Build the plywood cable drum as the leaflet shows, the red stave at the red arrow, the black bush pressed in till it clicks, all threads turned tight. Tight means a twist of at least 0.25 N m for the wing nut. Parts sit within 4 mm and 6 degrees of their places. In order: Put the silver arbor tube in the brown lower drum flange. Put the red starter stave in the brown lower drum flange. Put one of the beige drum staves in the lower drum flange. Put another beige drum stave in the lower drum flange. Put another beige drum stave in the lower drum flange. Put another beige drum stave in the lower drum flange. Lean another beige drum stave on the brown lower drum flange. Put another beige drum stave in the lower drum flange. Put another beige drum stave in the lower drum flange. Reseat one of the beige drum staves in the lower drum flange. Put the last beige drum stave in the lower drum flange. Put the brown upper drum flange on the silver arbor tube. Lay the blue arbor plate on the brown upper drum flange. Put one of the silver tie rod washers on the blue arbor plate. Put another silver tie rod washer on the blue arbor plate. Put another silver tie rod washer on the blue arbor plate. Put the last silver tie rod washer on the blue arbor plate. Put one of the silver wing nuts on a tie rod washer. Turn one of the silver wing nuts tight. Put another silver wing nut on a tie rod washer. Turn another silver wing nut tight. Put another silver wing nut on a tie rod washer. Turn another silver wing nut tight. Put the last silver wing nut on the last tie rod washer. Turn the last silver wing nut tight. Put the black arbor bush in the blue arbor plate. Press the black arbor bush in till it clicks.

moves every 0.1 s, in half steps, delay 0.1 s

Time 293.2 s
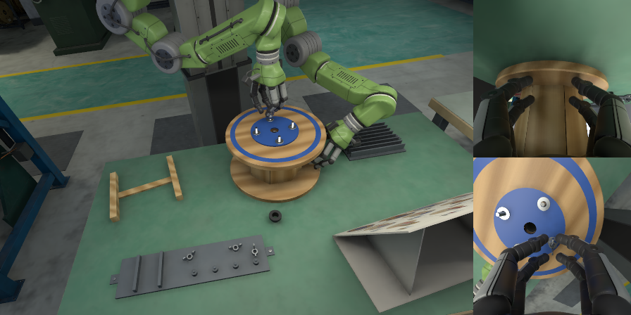C543 R514611422501600500426501567005t518490647i518511647m482511647r482489647e444573447 L547653411431572497504500400060t518538647i518462646m482462647r482538647e546589472

R501498504498434497500t500505500i500495500m500494500r500505500
R501496504496426495500t500505500i500495500m500494500r500505500e488500504
R500496507494422492500t500504499i500494498m500494498r500505498
R500496507490418490500t500515492i500478488m500478488r500522488
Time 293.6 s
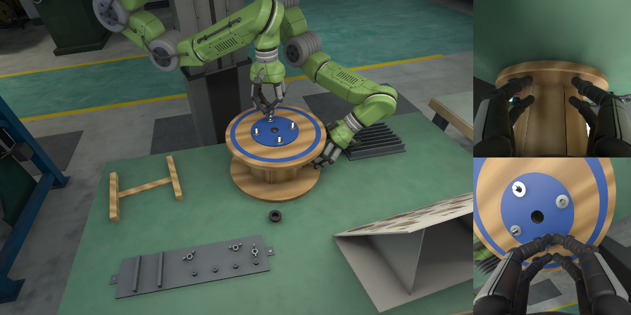C543 R514611423505600498402505521000t518494647i518507647m482507647r482493647e442572448 L547653411431572498504500400060t518538647i518462647m482462647r482538647e546590472

R499496508487414490500t500511495i500485493m500485493r500515493
R498498507486412488500t500504498i500494498m500495498r500506498
R499498506482412486500t500503498i500495498m500496498r500504498
R499498506478416484500t500503498 Li500502500
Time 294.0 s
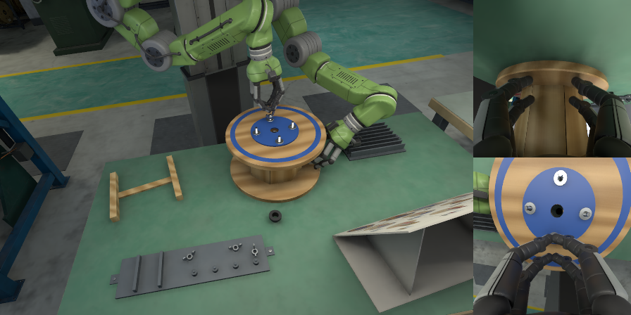C543 R514610424516598494410512458000t518495647i518507647m482506647r482494646e434572450 L547653411431572498504500400060t518538647i518462647m482462647r482538647e546590472

R499498508474420482500
R499498506472428483500i500495498
R499498506471434485500t500503498 Lt502504500
R499498506472444486500m500496498e469500506 Le498512501
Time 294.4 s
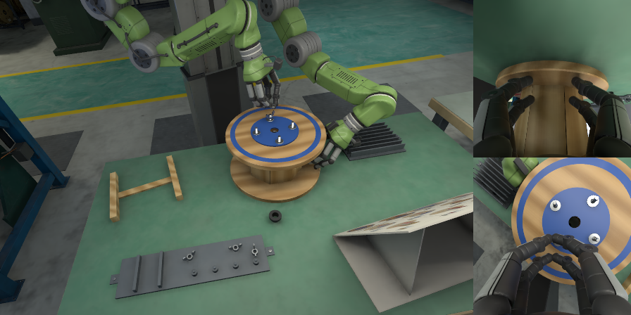C543 R515609426533594487447507416000t518494646i518507647m482506646r482494646e423574452 L547653411431572497504500400060t518538647i518462646m482462647r482538647e546590472

R498498504476454488500i500496498r500504498
R498500501486474491500
Li500501501
R502500499500500500500 Lt501503501
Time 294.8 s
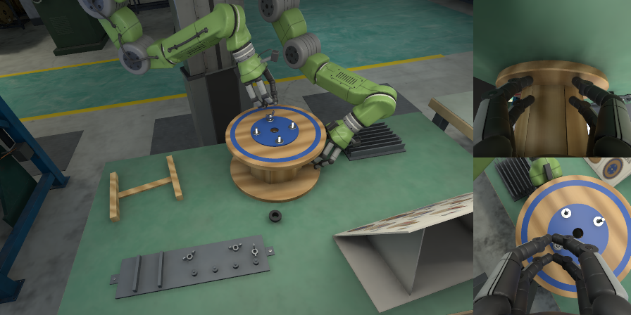C543 R515609427541590484466499406000t518494646i518507646m482506646r482494646e417575453 L547653411431572497504500400060t519538646i518462646m482462647r482538647e546591472

hold
hold
R502512499t500503499e503514500 Le500500500
R502524499e500518500 Lt500504500
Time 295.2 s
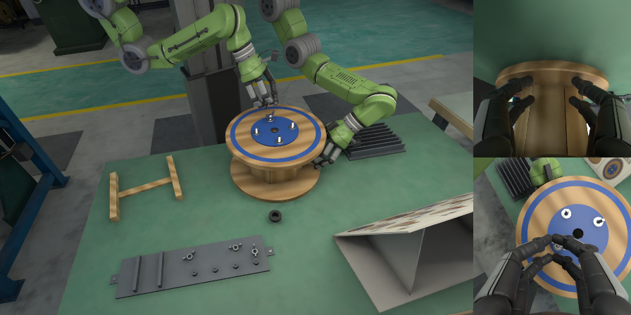C543 R515610426541590484466499406000t518494646i518507646m482506646r482494646e418576453 L547653411431572497504500400060t519538647i518462647m482462647r482538647e546591472

R502526499m500496498e498520501 Le500502500
R503522500
R518512507
R534504512 Lt500502501
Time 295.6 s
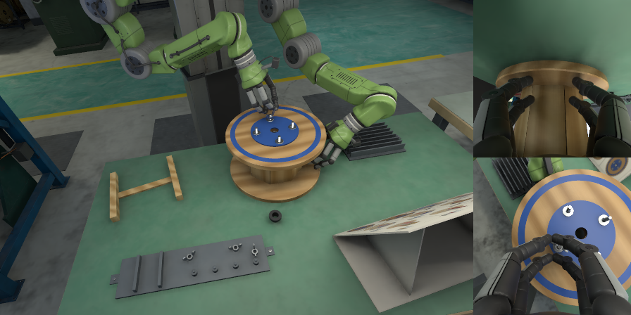C543 R516614427541590484466499406000t518494646i518507646m482507646r482494646e419579452 L547653411431572498504501400060t518539646i518462647m482462647r482538647e546591472

R540500500
R537500482t500502498r500503498
R524498462i500497498m500497498 Lt501502500
R511498452
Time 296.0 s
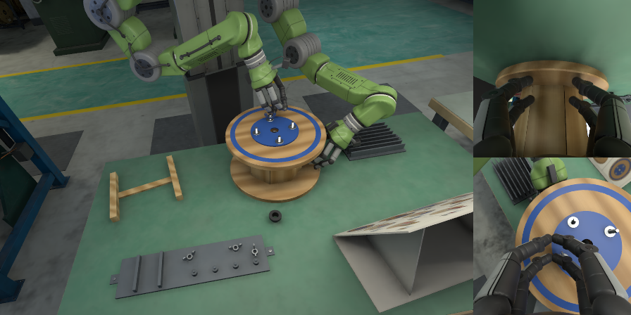C543 R523614425540590485465499406000t518493646i518506646m482503644r482492646e426581451 L547653411431572498504500400060t518539647i518462647m482462647r482538647e546591472

R495502446t500503499r500505498 Lt501501500
R475506451i500497499m500501501
R463504468
R458500487 Lt501501500
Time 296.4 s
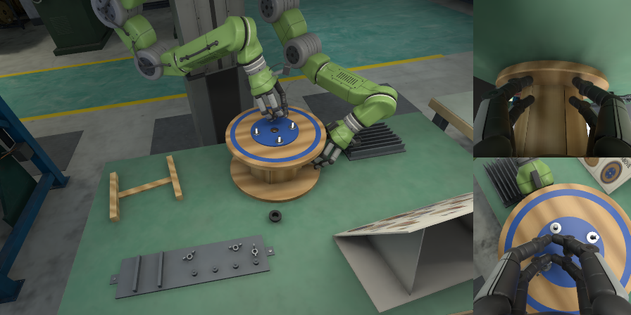C543 R519614416541590485466500406000t518494646i518507646m482504645r482492646e426580455 L547653411431572498504501400060t518538647i518462647m482462647r482538647e546591472

R460500510 Lt501501500
R466502528
R480506543
R497506550
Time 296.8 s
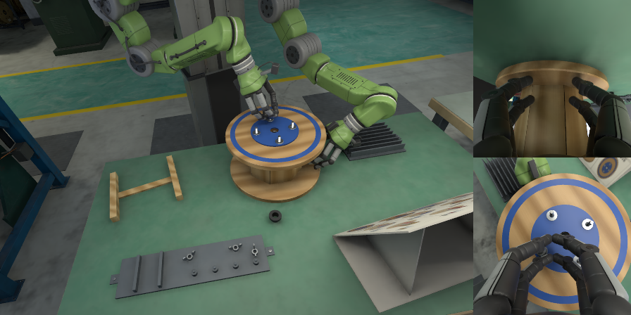C543 R513614420541590484465499406000t518494646i518507646m482508646r482496645e419579457 L547653411431572498504501400060t518538646i518462647m482462647r482538647e546591472

R517504550m500496498r500501500 Lt501500501
R533500540m500496498r500501500
R543500520r500500499
R543500500r500501499 Li500502500
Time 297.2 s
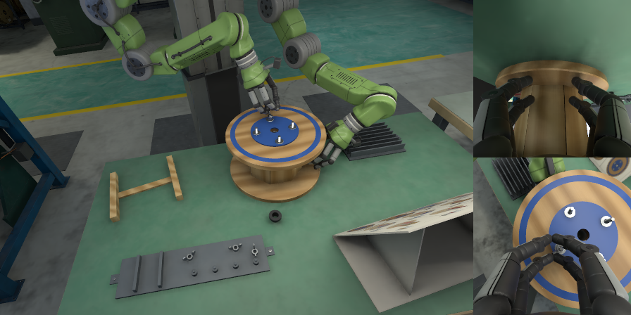C543 R518614428540590484466499406000t518494646i518507646m482509646r482495645e421580451 L547653411431572498504500400060t519538647i518461647m482462647r482538647e546591472

R536500478
R525498461
R510498450 Li500502500
R492502446
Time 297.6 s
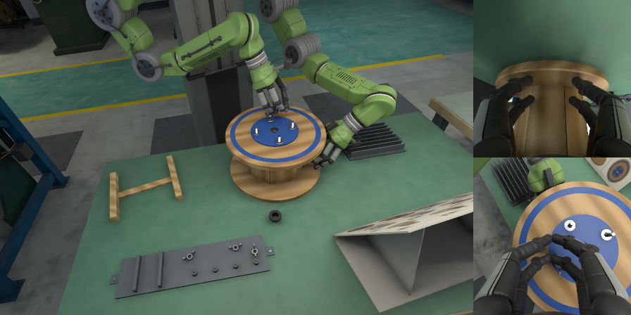C543 R523614422541590485466499406000t518494646i518507646m482503644r482491646e428581452 L547653411431572497504500400060t519539647i518462646m482462647r482538647e546591472

R472506453m500502501
R461506469 Lt500499500
R458500491
R458500511m500499500
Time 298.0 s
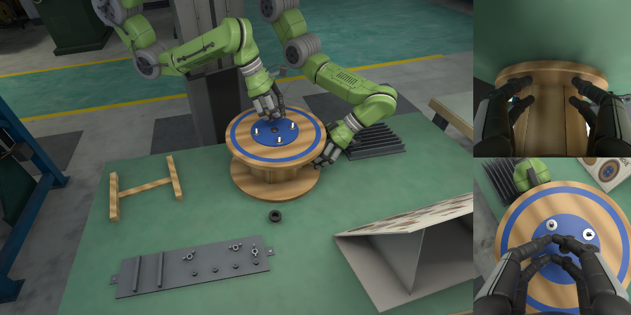C543 R517614415541590485466500406000t518494646i518507646m482505645r482491646e424580456 L547653411431572497504500400060t518538647i518461646m482462647r482538647e546591472

R469502531 Lt501500500i500503501
R482506546
R503506550
R521504547
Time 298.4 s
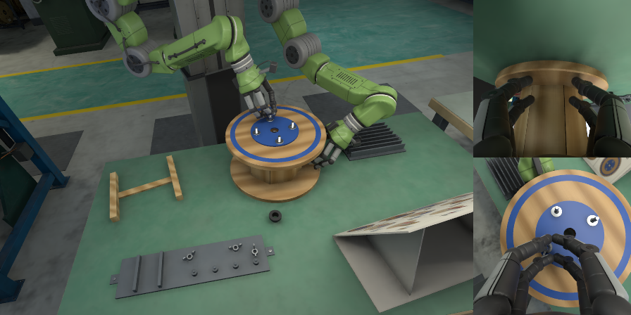C543 R513614423541590484466499406000t518494646i518507646m482508646r482496644e417579455 L547653411431572498504500400060t518538647i518461647m482462647r482538647e546591472

R537500535
R543500517
R542498496m500496498r500501500
R535498476 Lt501500499i500504500
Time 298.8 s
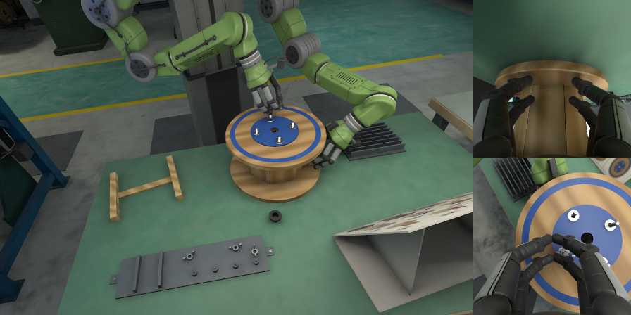C543 R521615427540590484466499406000t518494646i518507646m482507646r482494645e423581451 L547653411431572498504500400060t518538647i518462647m482462647r482538647e546591472

R521498459
R506500448
R486504448
R471506455m500502501 Lt500498501
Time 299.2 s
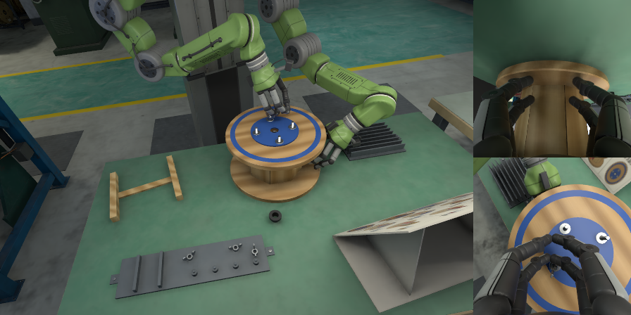C543 R522614419541590485466499406000t518494646i518507646m482504644r482491646e428581453 L547653411431572498504501400060t519539646i518462646m482462647r482538647e546591472

R459504473
R457500493 Li500503501
R462500516m500499500
R470502533r500505498
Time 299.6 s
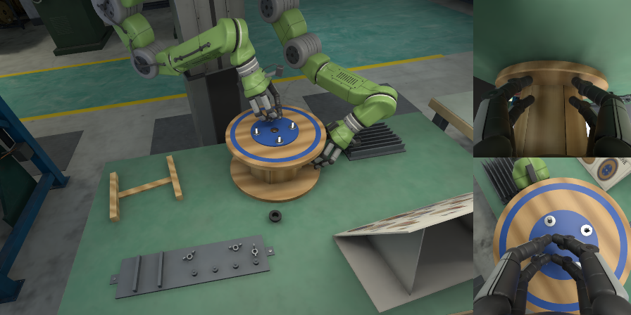C543 R515614416541590484466499406000t518494646i518507646m482506645r482493645e422580457 L547653411431572497504501400060t518538647i518462647m482462647r482538647e546591472

R485506546
R504506552
R524504545 Li500504500
R538500534
